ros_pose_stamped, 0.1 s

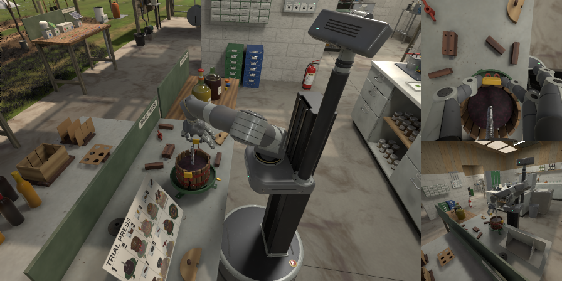R 420 -160 1000, -5 -33 -94, -99 16 -1, 34, tips 0 -30 175, 30 94 176, 0 27 177, -30 96 176. Base. Camera 370 878 1790, -2 -79 -61, -100 2 1
pose: {position: {x: 0.4200, y: -0.1595, z: 0.9999}, orientation: {x: 0.637, y: -0.751, z: 0.115, w: 0.128}}
gripper: {position: 0.0341}
thumb: {thumb_x: 0.0000, thumb_y: -0.0303, thumb_z: 0.1752}
index: {index_x: 0.0303, index_y: 0.0944, index_z: 0.1760}
middle: {middle_x: 0.0000, middle_y: 0.0271, middle_z: 0.1774}
ring: {ring_x: -0.0303, ring_y: 0.0956, ring_z: 0.1757}
base: {forward: 0.0000, left: 0.0000, turn_left: 0.000}

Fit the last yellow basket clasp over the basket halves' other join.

pose: {position: {x: 0.4176, y: -0.1581, z: 0.9988}, orientation: {x: 0.637, y: -0.752, z: 0.111, w: 0.131}}
gripper: {position: 0.0196}
thumb: {thumb_x: 0.0000, thumb_y: -0.0169, thumb_z: 0.1714}
index: {index_x: 0.0303, index_y: 0.0943, index_z: 0.1761}
middle: {middle_x: 0.0000, middle_y: 0.0060, middle_z: 0.1703}
ring: {ring_x: -0.0303, ring_y: 0.0952, ring_z: 0.1759}
